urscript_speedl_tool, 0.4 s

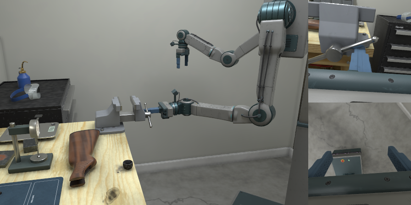R 198 327 1925, 0 100 0, 54 0 84, 110. L -39 440 1271, -97 1 -23, -23 0 97, 0. Camera 490, 0 30 95, 100 0 0

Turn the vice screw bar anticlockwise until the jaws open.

speedl(in_tool([-0.002, 0.005, -0.002, 0.00, 0.00, 0.00]), a=5) # right
rq_move(0) # right
speedl(in_tool([0.012, -0.192, -0.011, 0.00, 0.00, 0.00]), a=5) # left
rq_move(254) # left
